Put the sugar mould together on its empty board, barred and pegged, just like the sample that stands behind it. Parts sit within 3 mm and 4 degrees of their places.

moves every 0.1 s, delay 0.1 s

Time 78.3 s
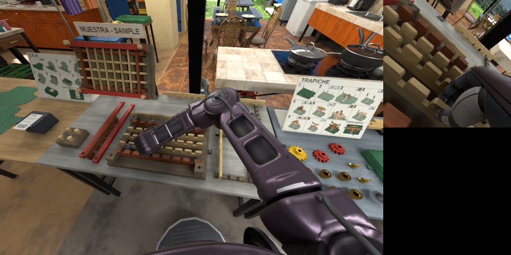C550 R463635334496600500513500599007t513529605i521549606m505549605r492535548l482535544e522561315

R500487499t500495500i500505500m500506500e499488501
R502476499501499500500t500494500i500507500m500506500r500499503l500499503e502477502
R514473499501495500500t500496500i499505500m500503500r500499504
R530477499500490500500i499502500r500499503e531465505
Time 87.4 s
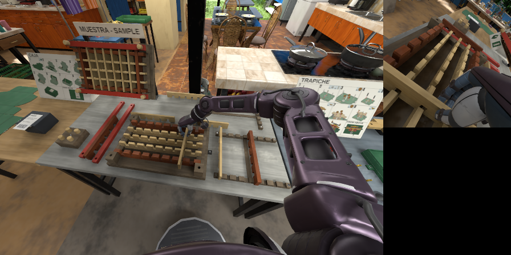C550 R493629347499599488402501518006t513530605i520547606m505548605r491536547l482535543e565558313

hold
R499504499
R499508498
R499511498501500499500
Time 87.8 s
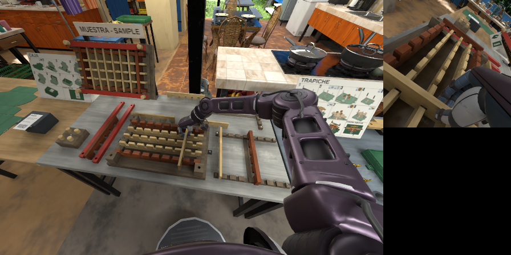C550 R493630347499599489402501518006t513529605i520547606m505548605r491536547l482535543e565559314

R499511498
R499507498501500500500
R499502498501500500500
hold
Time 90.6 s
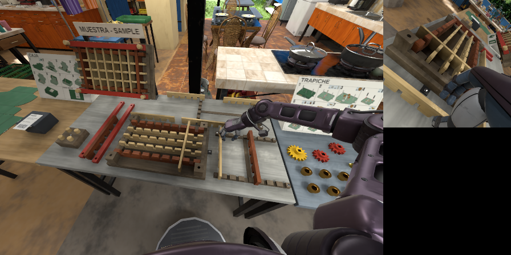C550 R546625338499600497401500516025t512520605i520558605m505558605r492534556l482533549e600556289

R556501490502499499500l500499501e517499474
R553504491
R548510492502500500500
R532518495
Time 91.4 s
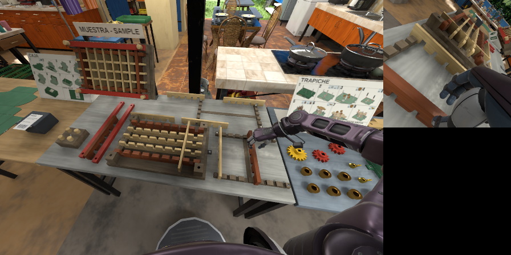C550 R575634333499600500401499515025t512520605i520558605m505558605r492534556l482532550e609559275

hold
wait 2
R499499500
R499499501
hold
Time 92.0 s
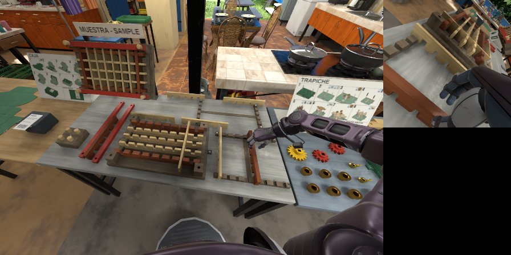C550 R575634334500600500401500515025t512520605i520558605m505558605r492534556l482532550e608559276

R498499500
hold
R499499499
hold
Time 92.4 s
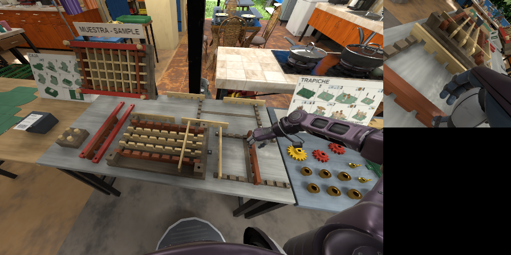C550 R575634334500600500401500515025t512520605i520558605m505558605r492534556l482532550e608559276

R500504499
R500512500
R500515500
R499513500
R499508499
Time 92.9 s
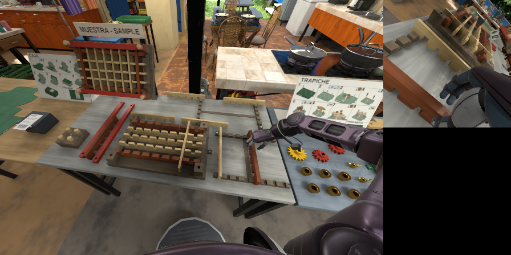C550 R575638334500600500401500515025t512520605i520558605m505558605r492534556l482532550e608561277

R499503499
hold
hold
Rt500506500i499496501m501496501
hold
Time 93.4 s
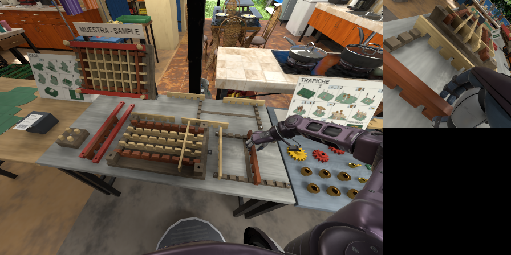C550 R575640334500600500401500515025t512520605i520558605m505558605r492534556l482532550e607562278

Rt500506499i500496500m500496500
Rt500506500i500494500m500494500
Rt500505500i500494500m500494500
Rt500499500i500494500m500499500
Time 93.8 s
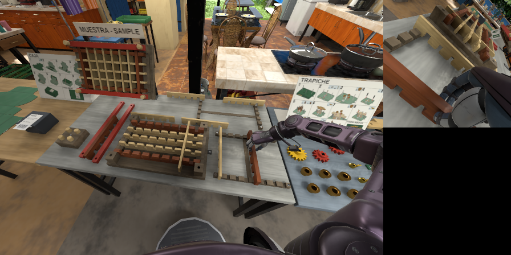C550 R575640334500600500401500515014t513527605i520553606m505553606r492534556l482532550e607562278

Rt500505498i500498499m500498498l500500499
Rt501512496i499497498m499496497r500500498l501500498
Rt502518494i499495497m499493497
Ri499493497r500500497l501500498
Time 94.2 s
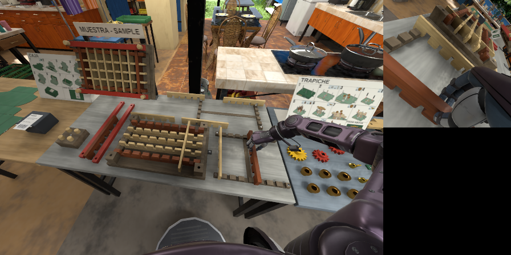C550 R575640334500600500401500515013t513527605i520552606m505552605r492534555l482532550e607562278

R499497500l501500498
R499486500498499500500m500492497r500500498
R499473500497499500500r500500498l500500498
R498462500496500501500e504485495
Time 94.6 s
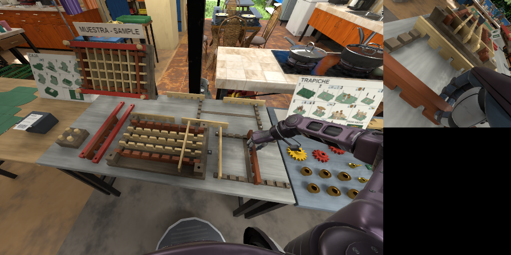C550 R575638334500600499401500514011t513528604i520552605m505552605r492534553l483533547e607561277

R495457500495500501500r500500498l500500498
R482460503495500501500
R467469505496500500500r500500498l500501498
R454482507
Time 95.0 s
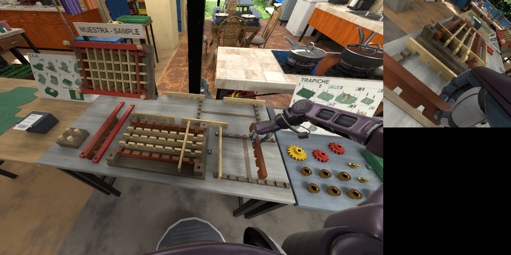C550 R572622334499600493401500514011t513528604i520552605m505552605r492533550l482533545e608556277

R447492507499500500500
R444497507r500501498l500501499e485496525
R443499507e481495527
R443499508e478496528
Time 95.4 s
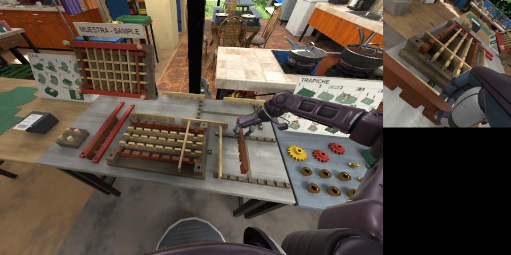C550 R549618338499600491401501514011t513528604i520552605m505552605r492534548l482534544e601553287

R444500507e476498528
R444500507e473498528
R443499507r499501499l500501499e469498529
R443499507e466498528
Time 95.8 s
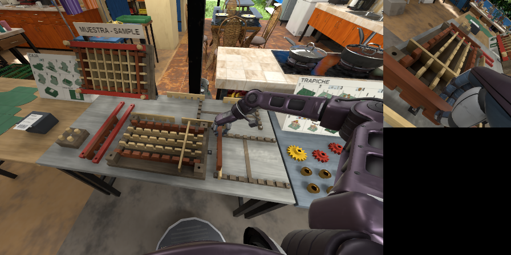C550 R529618341499600491401501514011t513528604i520552605m505552605r492534548l482534543e593552297

R447501507e467498524
R457507505e471503519
R471512503e479506513
R486510501
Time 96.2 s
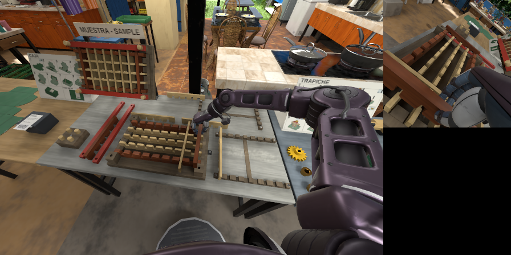C550 R508619344499600491401500514011t513528604i520552605m505552605r491535547l482535542e579552307

hold
hold
R500499498
hold
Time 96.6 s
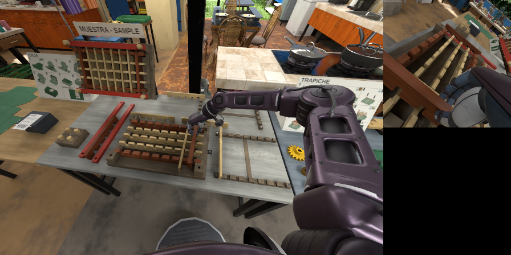C550 R505621344499600491401500514011t513528604i520552605m505552605r491535547l482535542e576553309

R500501499501500500500
R500505500502500500500
R500510500
R500514500
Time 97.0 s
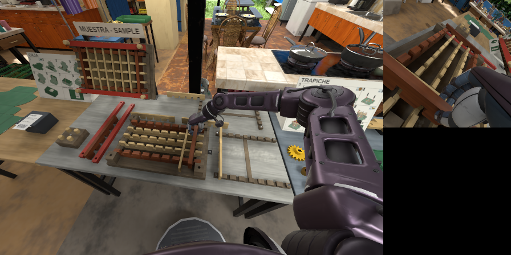C550 R505622344499600492401500514011t513528604i520552605m505552605r491535547l482535542e576554309

R499515500499500500500
R499513500
R499509499
hold
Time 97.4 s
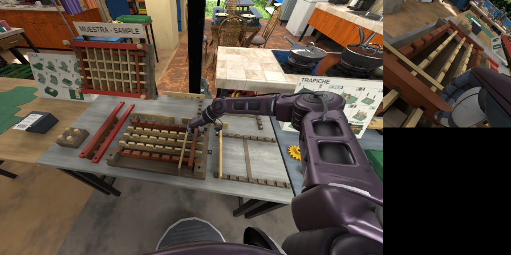C550 R505629345499600491401500514011t513528604i520552605m505552605r491535547l482535542e575558309

R499500499
hold
hold
R499503499501500499500
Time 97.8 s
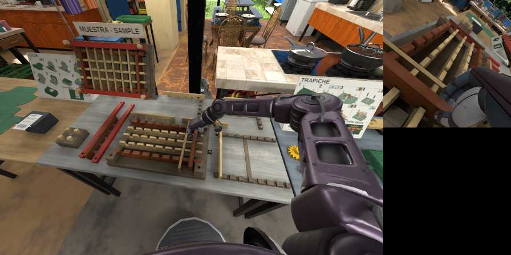C550 R505630345499600492401500514011t513528604i520552605m505552605r491535547l482535542e575559309

R499507498503499499500
R499510497504499499500
R500511497503500499500
R499507498
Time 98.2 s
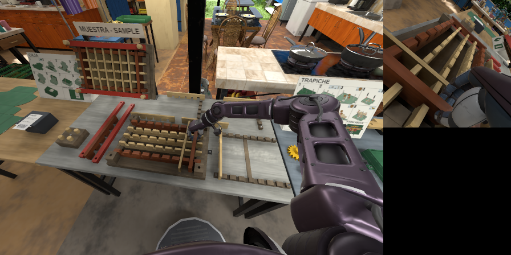C550 R505634344500600496401501514011t513528604i520552605m505552605r491535547l482535542e575560309

R499502498
hold
hold
hold
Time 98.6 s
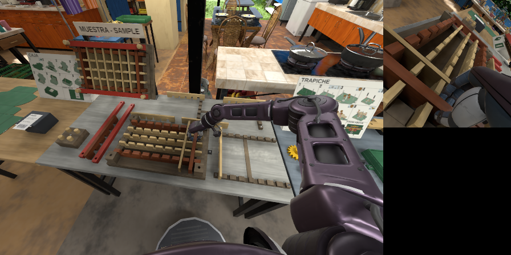C550 R505634344500600496401501514011t513528604i520552605m505552605r491535547l482535542e575560309

hold
hold
R500500499
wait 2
R499501499t500508498i499496499m500496499
Rt500499500i500499500m500499500
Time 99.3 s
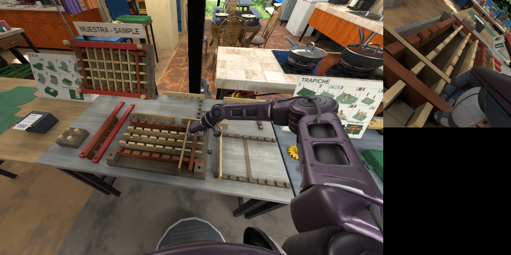C550 R505635344500600496401501514011t513528604i520552605m505552605r491535547l482535542e575560309

R499502499t500498500i500502500m500502500
Rt500496500i500504500m500504500
Rt500494500i500507500m500506500r500500501l500500501
R500496499i500505500m500505500r500499505l501498504e501494500
R499484499t500497500i500502500l500499503
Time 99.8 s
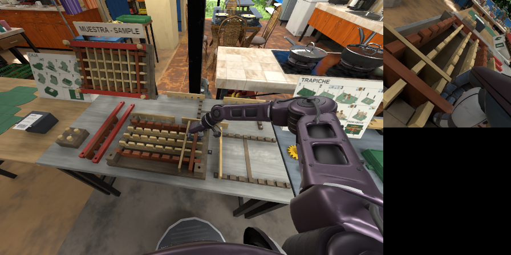C550 R505635344500600496401501514019t513524605i520556605m505555605r491535547l482535542e575561309

R502474497r500499503l501498505
R516474490501500500500r500500502
R532480482502500500500l501499503
R545490476r500500502e542490472
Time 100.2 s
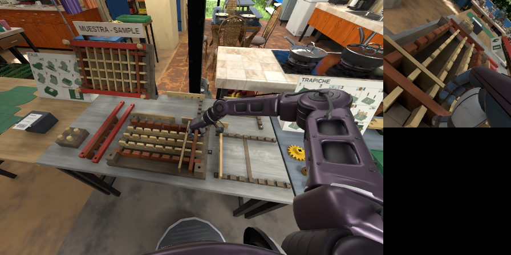C550 R510626342500600497401501514025t513521605i520558605m505559605r491534552l482533548e583553305

R549499473501500500500l500500502e542497467
R548506474501500500500r500500502e539501465
R541512477501501500500
R527519485r500500502
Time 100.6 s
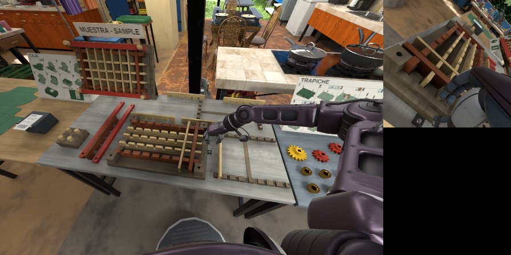C550 R527626333500600499401500514025t513521605i520558605m505559605r491534554l482533550e596553294

R513524492
R504517497
hold
hold
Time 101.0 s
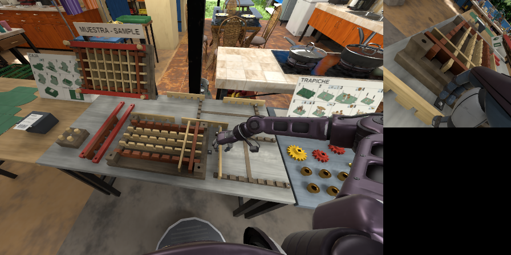C550 R535634329500600500401500515025t513521605i520558605m505559605r491534556l482533550e600557289

hold
hold
R499508500501499499500
R499516501
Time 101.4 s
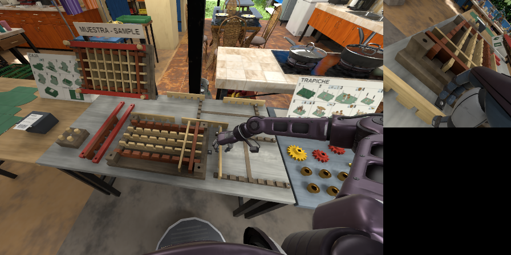C550 R535634329500600500401500515025t513521605i520558605m505559605r491534556l482533550e600557289

R499516501
R499511500
R499505499
hold
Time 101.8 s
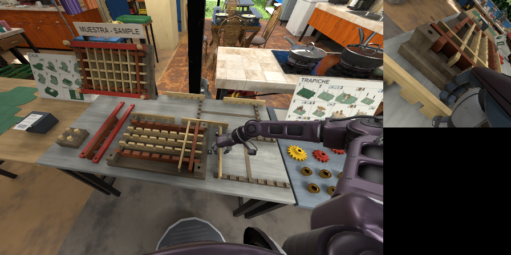C550 R535640329500600500401500514025t513521605i520558605m505559605r491534556l482533550e599560290

hold
Rt500505500i499495500m500495500
hold
Rt500505500i500495500m500494500
Rt500505500i500495500m500494500
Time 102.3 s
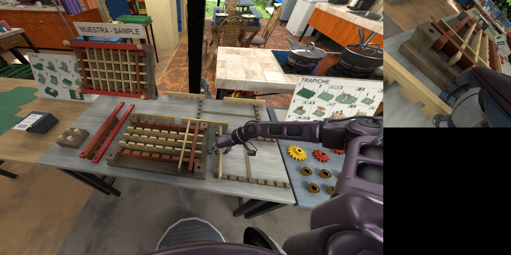C550 R535640329500600500401500514019t513524605i520555605m505555606r491534556l482533550e598560291

Rt500504500i500495500m500494500
Rt500505500i500495500m500494500
Rt500505500i500495500m500494500
Rt500500499i500495500m500499500
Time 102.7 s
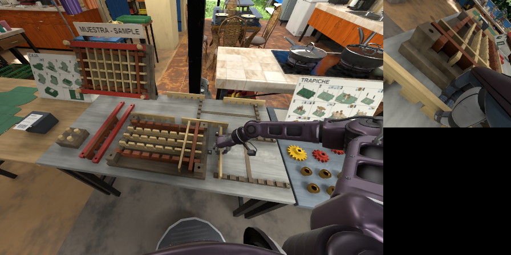C550 R535640329500600501401500514008t513528605i520549605m505549606r491534556l482533550e598560291

Rt500505498i499498499m500497498r500500499
Rt501510496i499497498m499496497r500500498l500500498
R499498499t501514496i499497498m499495497l501500498
R499488499501500500500t501512496r500500497
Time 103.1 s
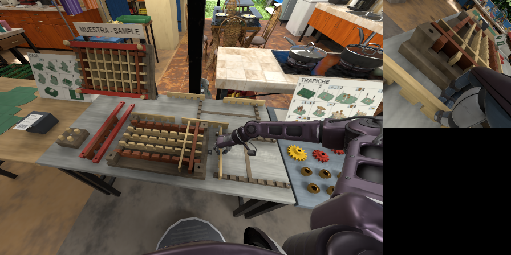C550 R535640329500600500401500514006t513529604i520548605m505547605r491534554l482533549e599560290

R499475499502500500500t501511497l501501498
R499464499503500500500i499495498m500494497r500500498l501500498e509480491
R497459499503500499500r500500498l500500498
R485462501503500499500
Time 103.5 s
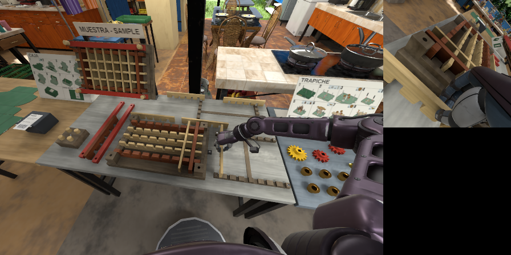C550 R535629329500600504401500514006t513529604i520548605m505548605r492534552l483533547e601553287

R472468502r500500498l500500498
R459480505501500500500
R451490507r500500498l500501498e470488531
R446496507e462488535
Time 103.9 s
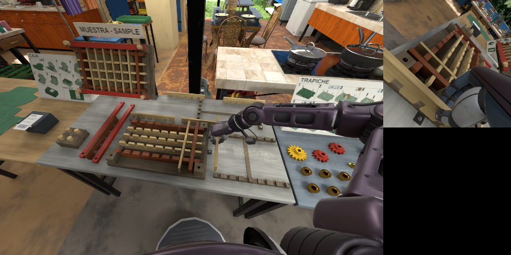C550 R525619331501600506401500514006t513529604i520548605m505548605r492534550l482533545e597549292

R446498506
R447500506r500501499l500501499
R447500506
R447500506e455499523
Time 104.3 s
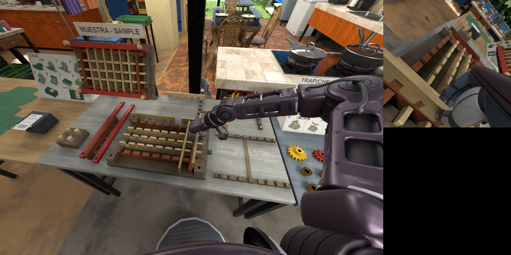C550 R503618334501600506401501514006t513529604i520548605m505548605r492534549l482534544e581545306

R450501506e455498519
R461507505r500501499
R475512503
R488510501
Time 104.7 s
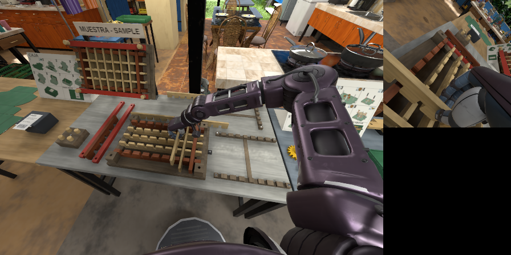C550 R484619336501600506401501514006t513529604i520548605m505548605r492535548l482535543e563545314

hold
R499500499
hold
hold
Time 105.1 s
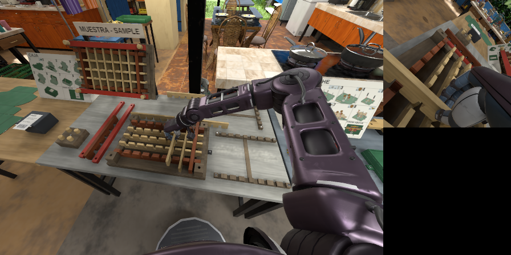C550 R481622337501600506401500514006t513529604i520548605m505548605r492535547l482535543e559547315

R499503499502500499500
R498507499504499498500
R498512498504499498500
R498515498503500499500
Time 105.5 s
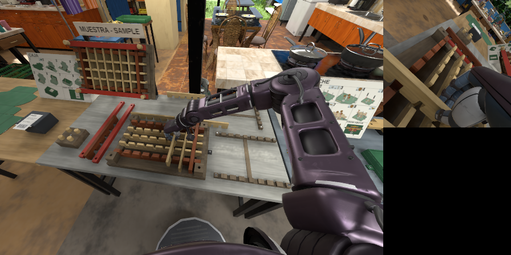C550 R480623337502600509401501514006t513529604i520548605m505548605r492535547l482535543e558547315

R499515498
R499512499
R499507498
hold
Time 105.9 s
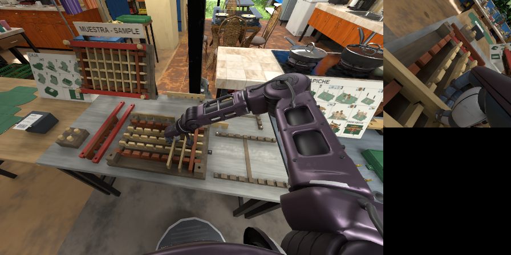C550 R480630337503599511401501514006t512529604i520548605m505548605r492535547l482535543e557551316

hold
R500499499
hold
R500501500
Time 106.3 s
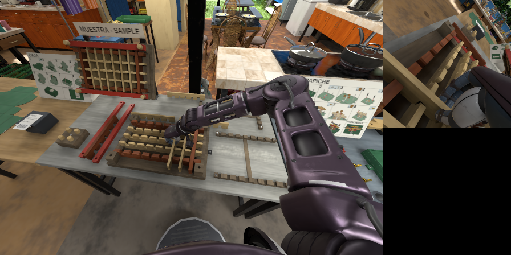C550 R480630336503599511401501514006t513529604i520548605m505548605r492535547l482535543e557551316

R500505501498500500500
R500509501496500501500
R499511501496500501500e499512500
R499509501e502515499
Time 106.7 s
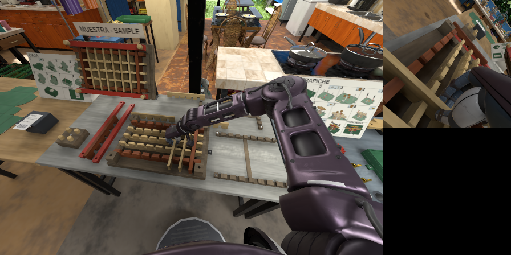C550 R481632337502600508401501514006t513529604i520548605m505548605r492535547l482535543e557552316

R499505500e500509500
hold
hold
hold
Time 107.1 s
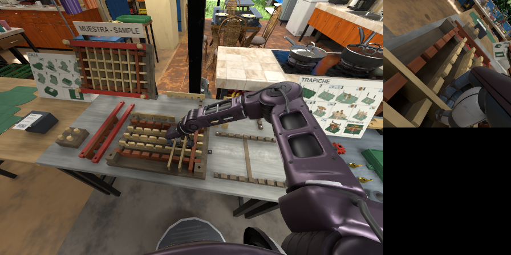C550 R480634337502600506401501514006t513529604i520548605m505548605r492535547l482535543e557555316

R500500499t501508498i499496499m500496499
Rt500503499i500499499m500499499
Rt500499500i500501500m500501500
R499498499t500497500i500503500m500503500
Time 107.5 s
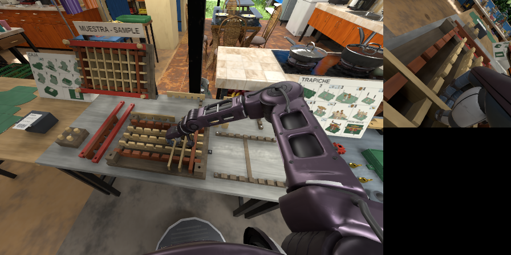C550 R481634337502600506401501514007t513529605i520548605m505548606r492535547l482535543e557556316

R499489499t500495500i500505500m500505500
R499480499t500494500i500506500m500506500r500499504l500500501
R499475499t500497500i500504500r500499503l501498505
R499476498499500500500r500499506
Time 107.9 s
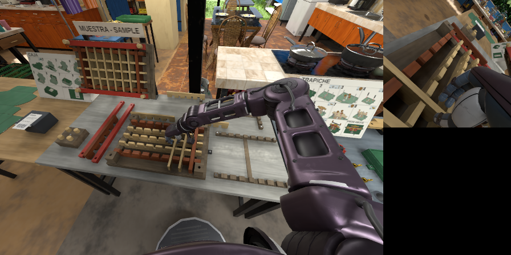C550 R481629337502600506401501514018t512524605i520554605m505554606r492535549l482535544e558553316

R499484499l500499502
R499494499r500500504l500500501
R499499499r500500502l500500501
Rl501499502
Rr500500501l500500501
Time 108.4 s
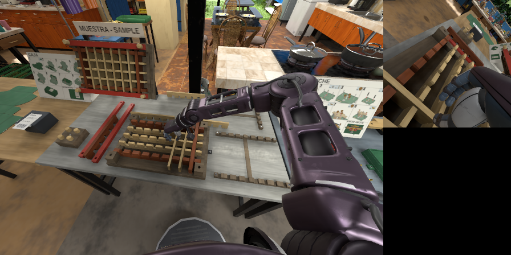C550 R481623337502600506401501514019t512524605i520555605m505555606r492534555l482533548e560550315

Rl500500501 B503498500
B513493500
Rl500500501 B526486500
B538479500
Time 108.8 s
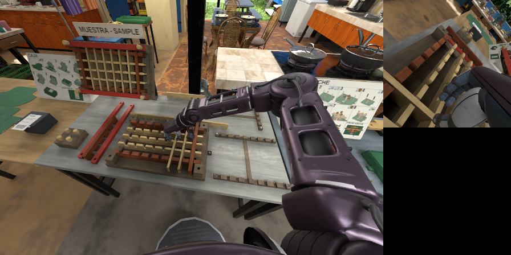C549 R481623338502600506401501514019t512524605i520555605m505555606r492534555l482533549e560550316

B546474500
B550471500
B549472500
B544476501
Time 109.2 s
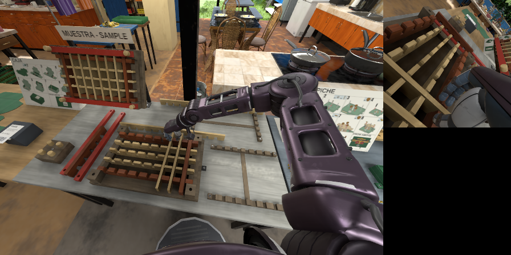C550 R481623337502600505401501514019t512524605i520555605m505555606r492534556l482533550e559550315

B534481501
B522488500
hold
hold
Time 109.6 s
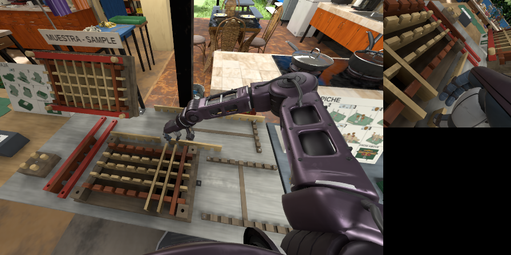C550 R480623336502600505401501514019t512524605i520555605m505555606r492534556l482533550e559549313

hold
hold
hold
hold
